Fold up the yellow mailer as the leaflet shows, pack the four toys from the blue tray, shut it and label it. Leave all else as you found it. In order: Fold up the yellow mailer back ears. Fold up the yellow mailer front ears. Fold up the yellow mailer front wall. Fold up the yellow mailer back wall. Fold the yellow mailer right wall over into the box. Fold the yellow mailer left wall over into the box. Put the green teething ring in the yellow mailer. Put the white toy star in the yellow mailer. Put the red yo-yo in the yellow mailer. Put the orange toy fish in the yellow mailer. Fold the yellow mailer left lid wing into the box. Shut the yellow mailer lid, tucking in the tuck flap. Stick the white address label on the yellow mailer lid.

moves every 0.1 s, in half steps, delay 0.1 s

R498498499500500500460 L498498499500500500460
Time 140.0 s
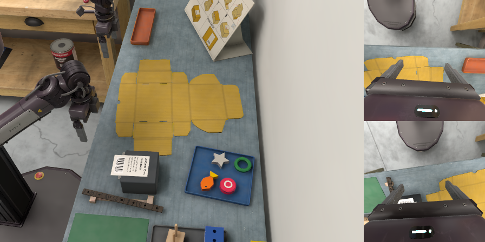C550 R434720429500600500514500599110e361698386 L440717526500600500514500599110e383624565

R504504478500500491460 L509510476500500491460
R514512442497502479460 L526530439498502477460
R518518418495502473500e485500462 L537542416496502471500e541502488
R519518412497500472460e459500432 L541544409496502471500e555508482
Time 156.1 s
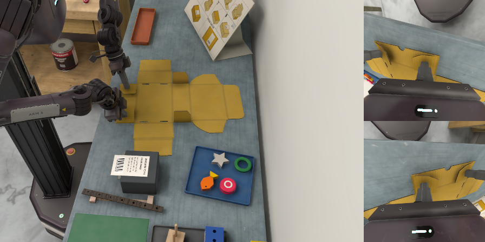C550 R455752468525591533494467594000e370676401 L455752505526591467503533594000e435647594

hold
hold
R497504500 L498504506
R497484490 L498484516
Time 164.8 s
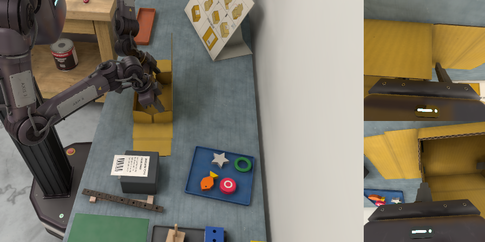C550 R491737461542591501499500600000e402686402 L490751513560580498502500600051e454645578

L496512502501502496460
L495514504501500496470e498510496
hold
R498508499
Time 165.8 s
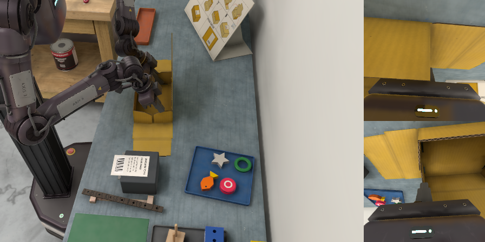C550 R491737461542591501499500600000e402686402 L490752514560580500501499600003e452646579

Re520490470
Re523488470
Re523488473
Re524488475
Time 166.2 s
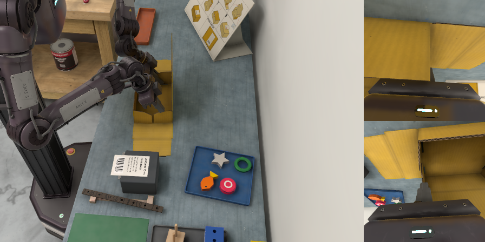C550 R491737461542591501499500600000e406684396 L490752514560580500501499600003e452646579

Re525488477
Re529486479
R497504485e515486477
R486496449499500502500
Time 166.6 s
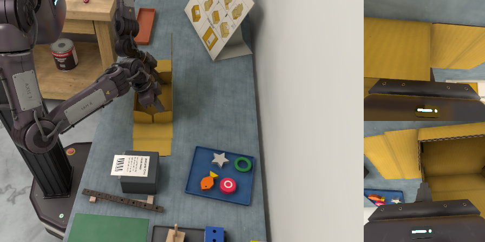C550 R491737461542591501498500600000e412681391 L490752514560580500501499600003e452646579

R483492419501500506500
R497504412500500513500
R509524412499500522500
R517536408498502526500 L493512500500502497500
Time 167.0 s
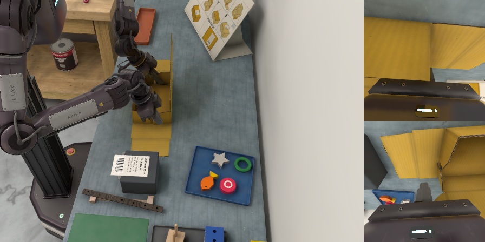C550 R490738444536593501498500600000e399682392 L490752513560580499502500600003e453645579

R520540405498502526500
R521540403499502527500
R519538409499502527500
R511536446499502517500
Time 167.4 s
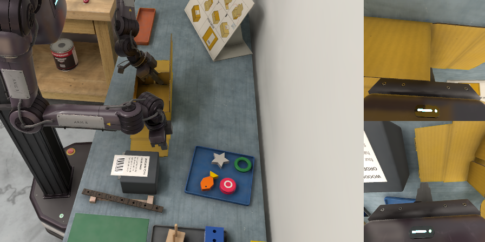C550 R494747423515599500499500600000e399689415 L490752513560580499503500600003e453645579

R503534482
R500528497
R498518499
R499508504
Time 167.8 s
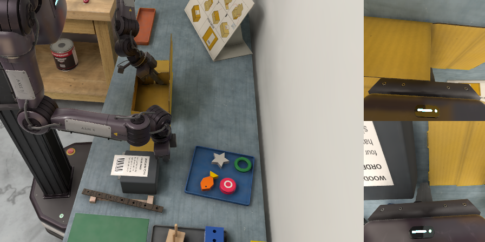C550 R495754419510599500500500600000e405689415 L490752513560580498503500600003e453645579

R498502509
R499502512
R500500513
R499496512
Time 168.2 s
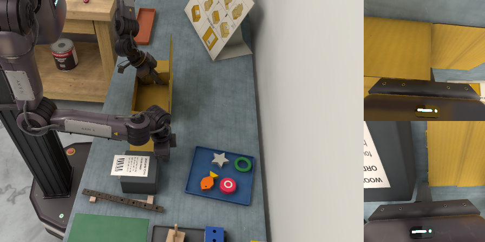C550 R495754419511599499500501600000e405689413 L490752513560580498503500600003e453645579

R498492509
R498484509504498501500
R500478510508498499500
R499472514518498493500e503504545
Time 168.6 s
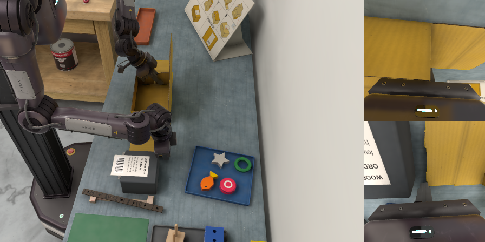C550 R495752420510599501500499600000e405689415 L490752513560580498503500600003e453645579

R499468517525498487500e498504559
R499468524530498480500
R499472532530498477500
R497482553527500475500
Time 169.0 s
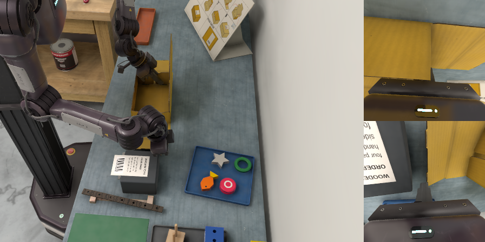C550 R496746423521596519498481598000e404690427 L490752513560580498503500600003e453645579

R495488572522500471500
R487480576516500469500
R500500503500500500510 L500500503500500500500
R503500500500500500505
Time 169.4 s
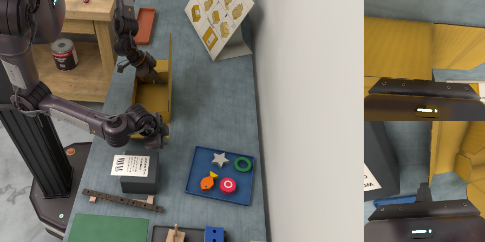C550 R495743430534590527495473596000e397689431 L489752514560580499503500600003e452645579

hold
hold
R497498500
hold
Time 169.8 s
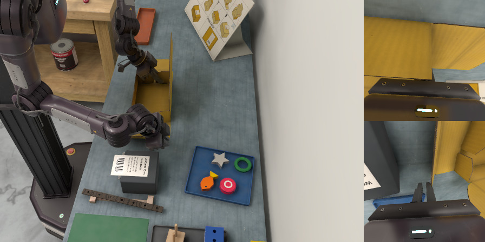C550 R496742429534590527496473596009e397689431 L490752514559581499503499600003e452645580

hold
R492498507501502496514 L497508498
R487498513502504491500 L498512499
R482500517503504490500 L497514500
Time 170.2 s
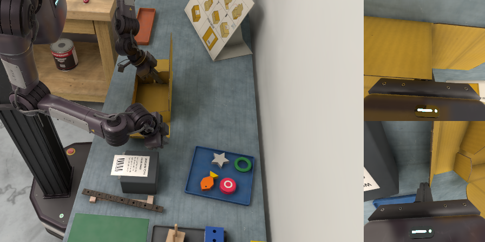C550 R495742430536589527496473596000e395689431 L490752514559581499503500600003e452645580

R482496517503502490500 L497514500
R478482529505500486500
R471468541509500484500
R472458547509500484500e439478501
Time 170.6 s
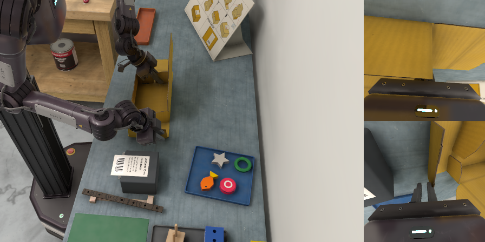C550 R491739435544585529495470595013e385687432 L490752514559581498503500600003e452645580

R477456550505502486500e442478491
R479462554e453480502
R482468554
R492482534
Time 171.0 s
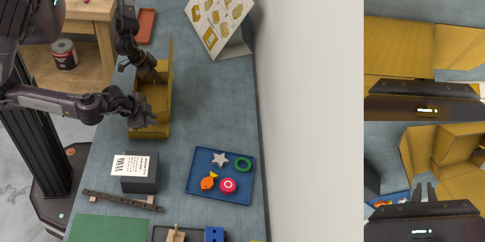C550 R486732445551580531494467594014e372682432 L490752514559581498503500600003e452645580

R497496510
hold
hold
hold
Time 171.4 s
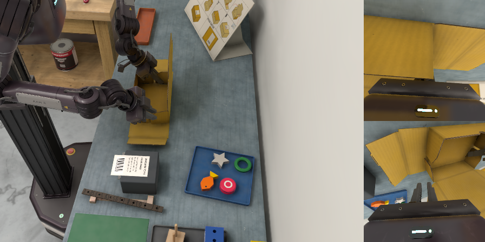C550 R485729449551580531494467594014e370681433 L490752514559581498503500600003e452645580

hold
R505510506490502497486
R509520512480506497500
R506526512476508499500
R505528514474510498500
